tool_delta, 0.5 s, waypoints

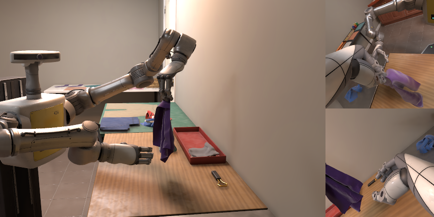R -72 380 1036, 44 30 85, 89 1 -46, 34, tips 14 26 134, 25 76 135, 7 76 135, -12 76 131. L 14 207 1184, 0 100 0, 62 -1 78, 0, tips 17 -41 136, 24 -52 135, 9 -54 137, -11 -51 131. Base. Camera 571, 0 21 98, 100 -1 0

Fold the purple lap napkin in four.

R502486522470504517500t500500500i500500500 L476479497500500490500t505464483i496517493m497511494r500500500 B500500500
